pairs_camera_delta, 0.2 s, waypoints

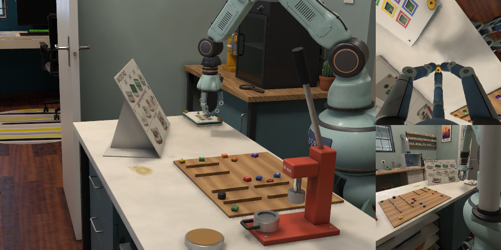R 81 -47 2127, -2 97 25, 51 22 -83, 10, tips 0 -13 147, 12 6 146, -11 7 146. Base. Camera 590, 2 -96 -26

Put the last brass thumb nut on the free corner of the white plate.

position x=-21 y=-12 z=+46 rotation rx=+0.6 ry=-7.3 rz=-1.7 grip=-10 thumb thumb_x=+0 thumb_y=+8 thumb_z=-4 index index_x=-10 index_y=-6 index_z=-5 middle middle_x=+9 middle_y=-7 middle_z=-5
